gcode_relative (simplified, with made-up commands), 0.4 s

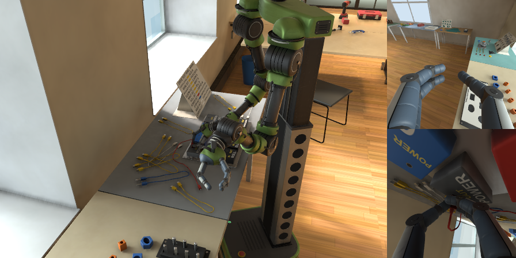R 368 -240 57, 69 2 -73, -33 90 -29, 0, tips 0 -10 144, 12 -3 141, -12 14 147. L 468 639 512, 15 92 -35, 98 -19 -8, 24, tips 0 21 145, 12 -20 146, -12 -20 146. Base. Camera 700 1493 1313, -16 -82 -55, -98 20 -2

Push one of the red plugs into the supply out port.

T1 G91 G1 X-2.1 Y-0.4 Z4.5 A0.0 B0.0 C0.0 S3.2
T1 M100 (thumb) 0.0 -10.1 2.4
T1 M100 (index) 0.0 5.4 0.9
T1 M100 (middle) 0.0 10.0 1.7
T2 G91 G1 X1.2 Y-0.2 Z-0.3 A0.0 B0.0 C0.0 S24.2
